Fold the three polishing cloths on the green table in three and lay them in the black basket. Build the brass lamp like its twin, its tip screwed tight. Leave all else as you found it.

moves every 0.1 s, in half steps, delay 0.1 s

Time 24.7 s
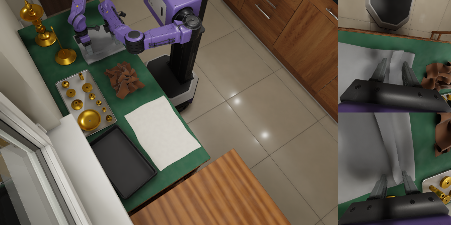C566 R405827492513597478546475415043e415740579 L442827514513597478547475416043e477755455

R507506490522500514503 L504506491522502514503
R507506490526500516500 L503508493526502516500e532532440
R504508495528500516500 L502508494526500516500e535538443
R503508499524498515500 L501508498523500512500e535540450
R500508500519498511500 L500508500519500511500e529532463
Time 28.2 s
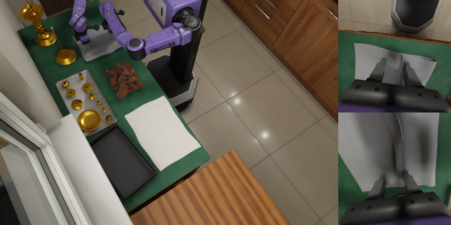C566 R398830505498600503549503413047e418735574 L435830527498600503548504412048e478765454

R504502495 L503502497
R505502493496500498496 L503502497497500497496
R505502493 L503502497
R505502493498502499485 L503502497499498497485
R503502493 L502502494498498499500
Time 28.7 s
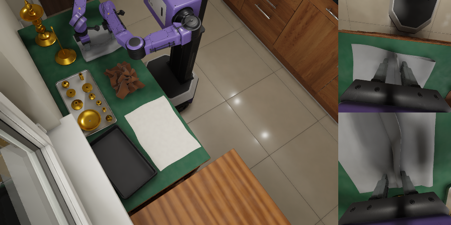C566 R399831503499600501549501413036e417735574 L435831527500600501548501412036e478765454

R503500493498500499491 L502502494498500499492
R503500493 L502500494
L503500497
hold
L501500498
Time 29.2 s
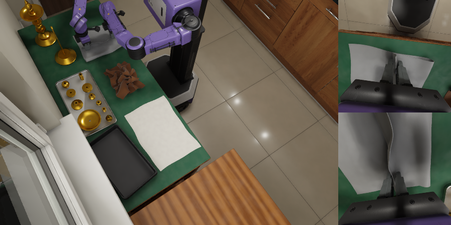C566 R400831502500600500548500413012e417736574 L436831526500600500548500412014e478764454

hold
R500500500500500500487 L500500500500500500493
L500500500500500500493
L500500500500500500495
L500500500
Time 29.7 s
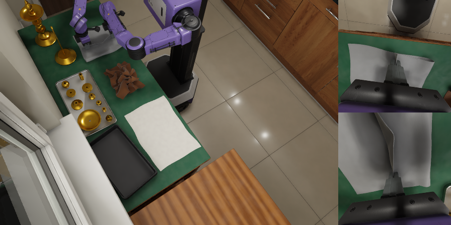C566 R400831502500600500548500413002e417736574 L436831525500600500548500412003e478764454

hold
hold
hold
hold
hold
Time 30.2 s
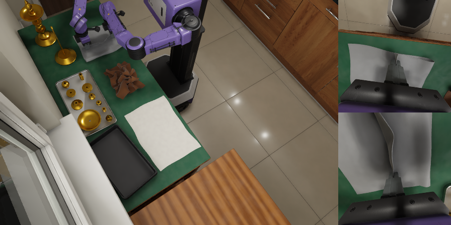C566 R400831502500600500548500413002e417736574 L436831525500600500548500412002e478764454

hold
hold
hold
hold
hold
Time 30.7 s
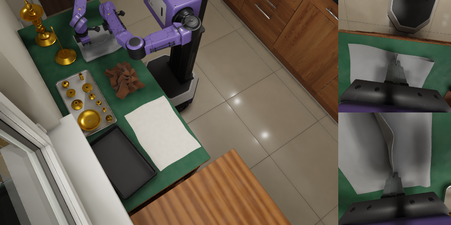C566 R400831502500600500548500413002e417736574 L436831525500600500548500412002e478764454

hold
hold
hold
hold
hold
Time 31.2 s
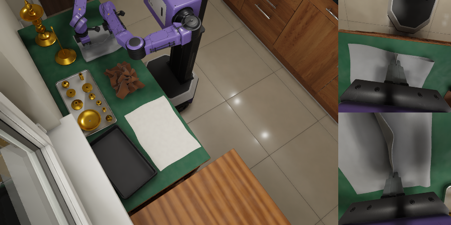C566 R400831502500600500548500413002e417736574 L436831525500600500548500412002e478764454

hold
hold
hold
hold
hold
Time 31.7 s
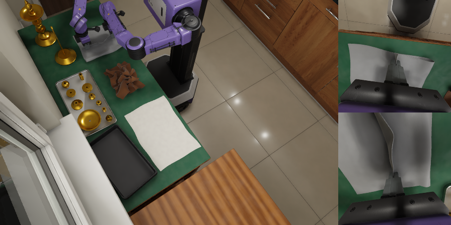C566 R400831502500600500548500413002e417736574 L436831525500600500548500412002e478764454

hold
hold
hold
hold
hold
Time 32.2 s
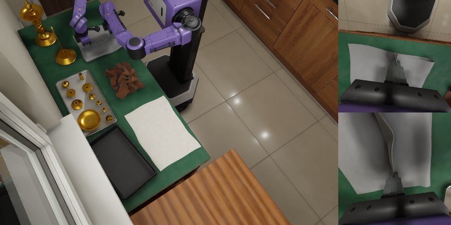C566 R400831502500600500548500413002e417736574 L436831525500600500548500412002e478764454

hold
hold
hold
hold
hold
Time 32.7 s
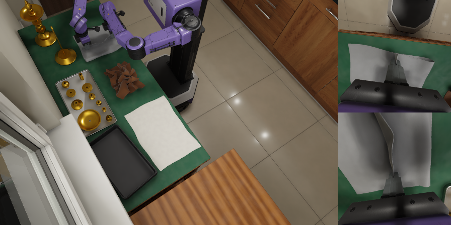C566 R400831502500600500548500413002e417736574 L436831525500600500548500412002e478764454

hold
hold
hold
hold
hold
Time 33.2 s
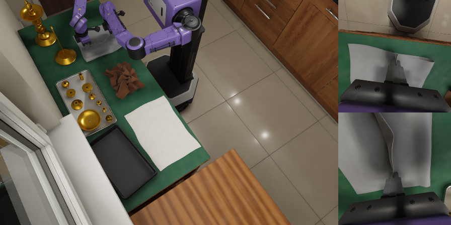C566 R400831502500600500548500413002e417736574 L436831525500600500548500412002e478764454

hold
hold
hold
hold
hold
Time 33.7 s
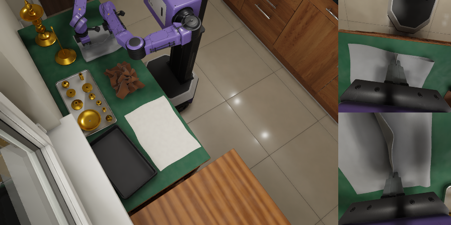C566 R400831502500600500548500413002e417736574 L436831525500600500548500412002e478764454

hold
hold
hold
hold
hold
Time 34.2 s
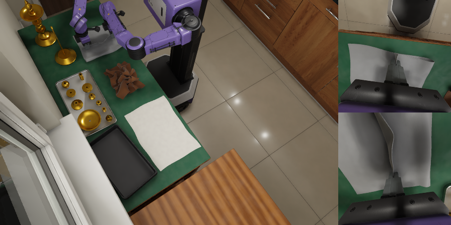C566 R400831502500600500548500413002e417736574 L436831525500600500548500412002e478764454

hold
hold
hold
hold
hold
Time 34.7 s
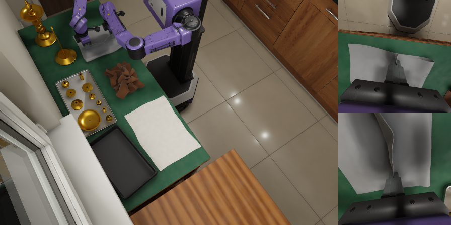C566 R400831502500600500548500413002e417736574 L436831525500600500548500412002e478764454

Le505524498
Le508552501
Le516582503
Le522596510
Le525596517
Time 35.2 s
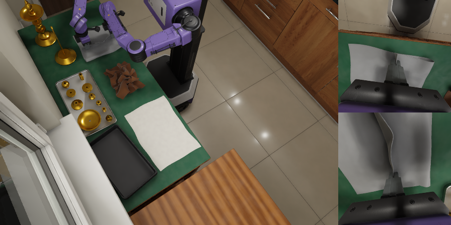C566 R400831502500600500548500413002e417736574 L436831525501600500548500412002e480771454

Le526590526
Le529588534
R503498499 L502498501e528576536
R504488495498500499500 L504488495497500501500e517542521
R507476488496500498500 L507476488494500499500e502502501
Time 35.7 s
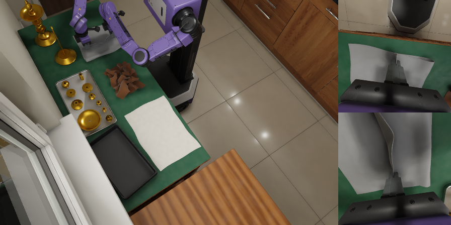C566 R400831502500600500548500413002e417736574 L436831525501600500548500412002e486791459

R513462480493500497500 L512462477492500499500
R516454472492500494500 L515454470491500496500
R521452467492500494500 L520452465492500494500e479426458
R522454464493502495500 L521456461492498494500e484418452
R523458462 L524458460e492422449
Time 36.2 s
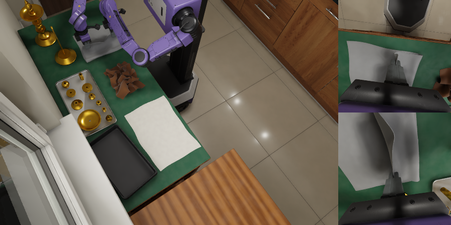C566 R403824498503600495548494413002e418733574 L439823521502600495548495412002e484786456

R522460459 L525462456e507446449
R525464456500500500500 L527464453503500499500e519466447
R524466454502500501500 L528466451e525478448
R527474453504500502500 L529472449504500502500e529482447
R528480451 L529480449e536494446
